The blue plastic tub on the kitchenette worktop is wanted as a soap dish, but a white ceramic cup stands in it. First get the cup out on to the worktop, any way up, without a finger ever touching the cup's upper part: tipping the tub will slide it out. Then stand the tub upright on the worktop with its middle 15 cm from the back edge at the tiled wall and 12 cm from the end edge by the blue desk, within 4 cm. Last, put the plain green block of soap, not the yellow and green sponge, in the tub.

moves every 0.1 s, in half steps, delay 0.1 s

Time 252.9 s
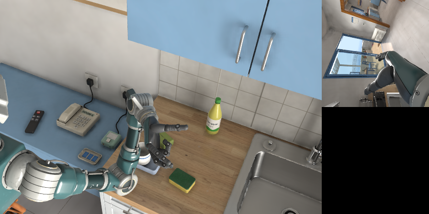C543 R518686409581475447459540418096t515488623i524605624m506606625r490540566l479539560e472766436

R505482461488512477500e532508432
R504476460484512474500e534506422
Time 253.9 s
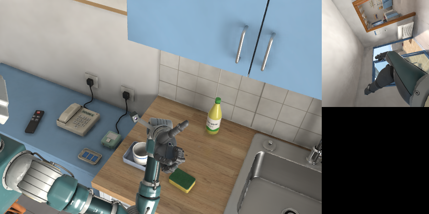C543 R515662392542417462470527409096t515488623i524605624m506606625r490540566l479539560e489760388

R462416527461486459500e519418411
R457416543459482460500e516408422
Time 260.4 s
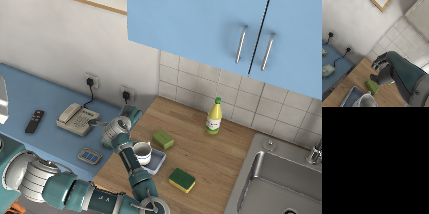C543 R479750495517590539525457587018t515530624i524563625m506563625r490540566l478539559e500734381

R503554519467520492500
R502548517466518491500
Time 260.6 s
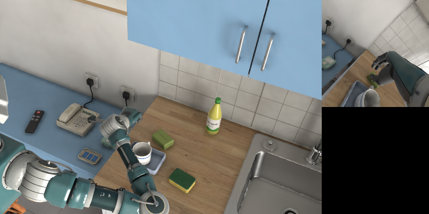C543 R480757497521594526532468589018t515530624i524563625m506563625r490540566l478539559e499740391

R501544515465516489500
R501536515465514489500
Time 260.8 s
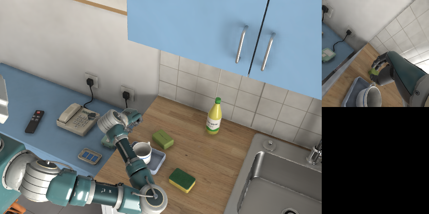C543 R481763498525596513537478590018t515530624i524563625m506563625r490540566l478539559e498744400

R502532512467514488500
R503524510471510488500
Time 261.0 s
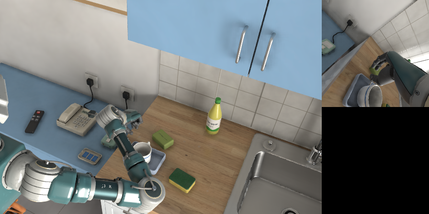C543 R481767499529596499541489590018t515530624i524563625m506563625r490540566l478539559e496746408

R501516506478506489500
R499506503489504492500
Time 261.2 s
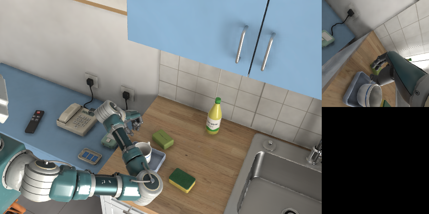C543 R482770500532594487545497589018t515530624i524563625m506563625r490540566l478539559e494747415

R497502499495502496500
hold
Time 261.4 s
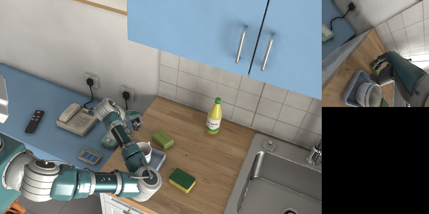C543 R482771500535592482546500589018t515530624i524563625m506563625r490540566l478539559e493747418

hold
hold
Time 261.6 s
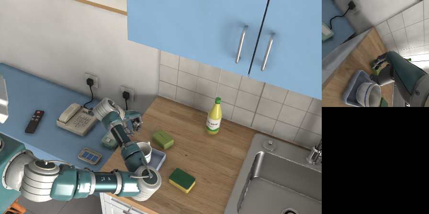C543 R482771500535592481546500589018t515530624i524563625m506563625r490540566l478539559e493747418

hold
R498498501
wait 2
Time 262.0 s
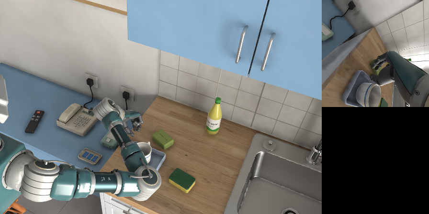C543 R482771500535592481546500589018t515530624i524563625m506563625r490540566l478539559e493747418

hold
R507518496
R516538496
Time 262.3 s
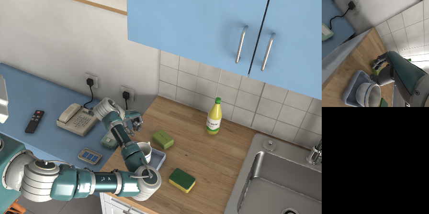C543 R482771500535592481546500589018t515530624i524563625m506563625r490540566l478539559e493747418

R518550495
R515554494
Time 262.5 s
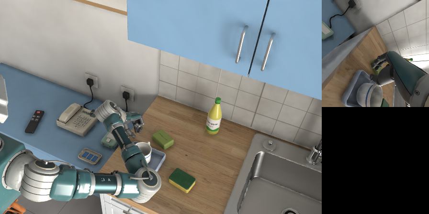C543 R484775500535592481546500589018t515530624i524563625m506563625r490540566l478539559e493748416

R511556494
R508554498t500503500i500498500m500497500
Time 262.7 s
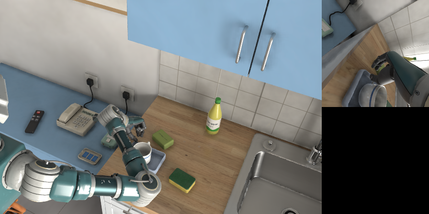C543 R486781500535592481546501589018t515530624i524563625m506563625r490540566l478539559e493750414

R504544498t500505500i500495500m500495500
R499528498m500495500
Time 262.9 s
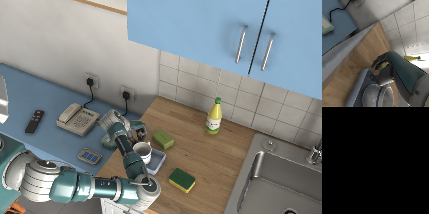C543 R488787499535592481546500589018t515530624i524563625m506563626r490540566l478539559e493752412

R499512498t500504500i500495500m500494500
Rt500504500i500495500m500495500
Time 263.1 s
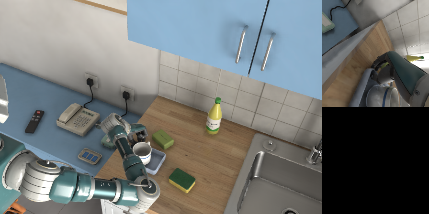C543 R488790499535592481546500589010t515534624i524559625m506559626r490540566l478539559e492753411

R497500499t500504500i500495500m500494500
Rt500505500i500495500m500495500
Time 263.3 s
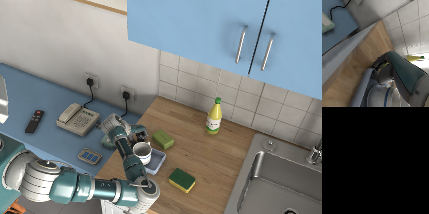C543 R488791499536592481546500589006t515535624i524557626m506556626r490540566l478539559e492753411

Rt500501500i500499500m500499500
Rt502517493i498493496m500492495r500500499l501500499
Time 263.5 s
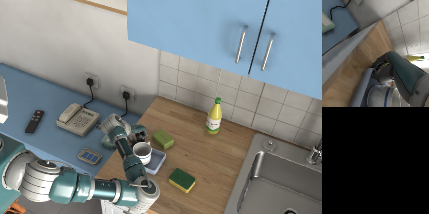C543 R488791499536592481546500589002t515537625i524554626m506554626r490540566l478539559e492753411

Rt505533483i496485492m499485490r500500497l501500497
Rt506537479i496483491m498482488
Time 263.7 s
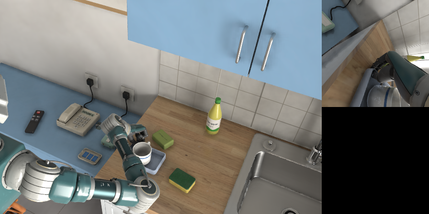C543 R488791499536592481546500589001t514538624i524553625m506553626r490540566l478539559e492753411

R497496499503500501500t505529485i497487494m499486491r500500497
R499490498505500504500t505528486r500500497l501500498
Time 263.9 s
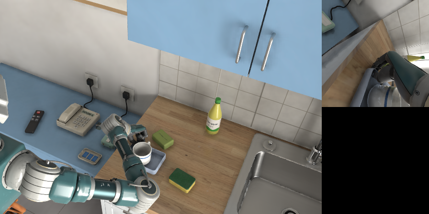C543 R488791499535592481546500589000t514540623i522553624m505553625r490540563l479539557e492753411

R501482497506500511500t506531483i498484492m499484490l501500498
R504472495509500518500t505528486i498486494m502487492r500500497l500500498
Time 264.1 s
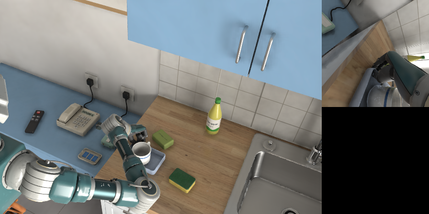C543 R488791499534592483546500589000t514540623i522553625m503552625r490540562l479539556e492753410

R504466495513500525500t505530484i498485493m502486492r500500497l500500498
R503458494515500528500l500500498
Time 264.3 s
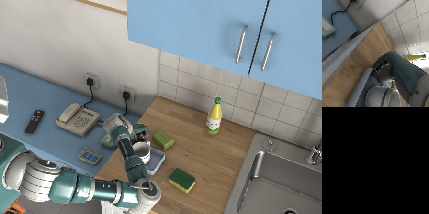C543 R489788499528595486546500589000t515540623i521553625m507552624r490540561l479540555e493751407

R503456492517500532500t503534481i497483492m496484491r500501497l500501498e517472459
R502458490517500534500t504537478i497481490m498482489l500501498
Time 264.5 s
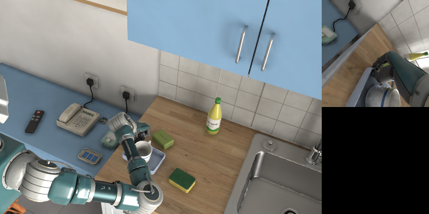C543 R489784499518598491546500589000t516540623i522553625m507552624r490540559l479540554e495749404

R502458490517500534500t505539476i495481490m498481488
R501460488515500533500r499501499l500501499
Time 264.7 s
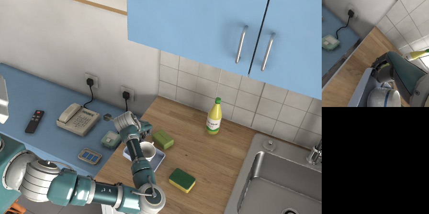C543 R489780498506600497546500589000t516540623i525552625m506552625r490541557l479540552e497746399

R499462489515500533500
R501466488517502532500
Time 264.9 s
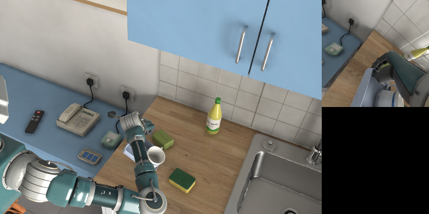C543 R489776497494600503546500589000t515540623i524552624m507553625r490541557l478541552e498744394

R504468487517502534500i494483491r500502499
R508470485517500534500
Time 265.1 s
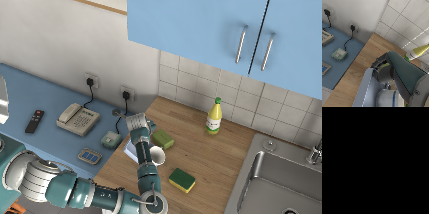C543 R488772496482598510546500589000t515540623i525552624m507553625r490542556l478541551e498742390

R510472484517500532500
R511474483517500532500
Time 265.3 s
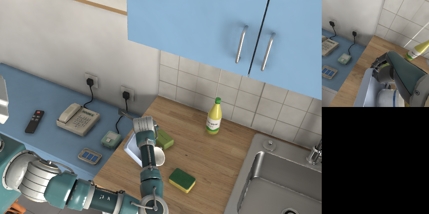C543 R489769495470594516546500589000t515540623i525552624m507553625r490543556l478541551e498740385

R516476483517500532500m497479486
R520480483517500532500
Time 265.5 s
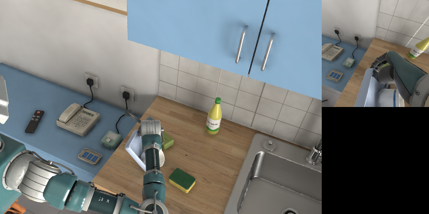C543 R490766494459589521546500589000t515540623i525552624m507553625r490543556l478541551e498738380

R526484480517502534500t505535480i494485493m497481488
R532488479517502534500t504531483i495487494m498483489l500501499
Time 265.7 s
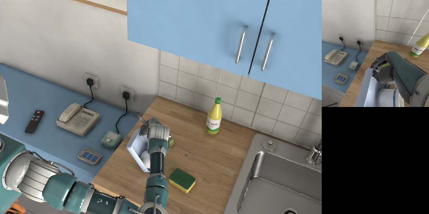C543 R492763492448581527546500589000t515540623i525552624m507553625r490543556l478541551e498736376

R536490479517500532500t505535480i494486493m497481488e494496476
R536496479517500532500t506539476i492484491m497479486e493510486
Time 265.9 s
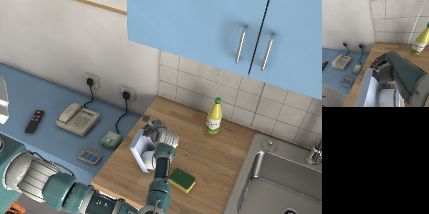C543 R495762490439572532546500589000t515540623i527551624m507553625r490543556l478542551e497735372

R538498478517500532500i493483491
R537502476515500533500
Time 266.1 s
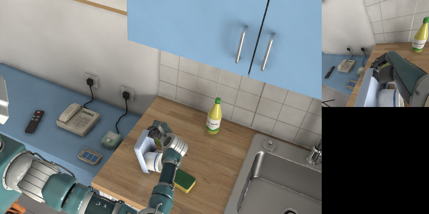C543 R499761488431563536546500589000t515540623i526552624m507553625r490543556l478542550e497735370

R536502479517500534500
R535504480517500534500
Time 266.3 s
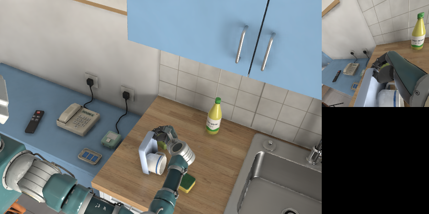C543 R503760486424552540546500589000t514540623i523552624m507553625r490543556l478542550e495739370

R530504480517500532500
R516504487515500528500
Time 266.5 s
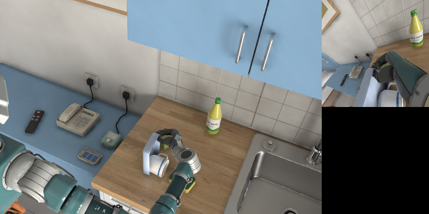C543 R507760484418539543546500589000t514540623i523552624m507553625r490543556l478542550e494744371

R499502498513500525500
R474500511507500514500
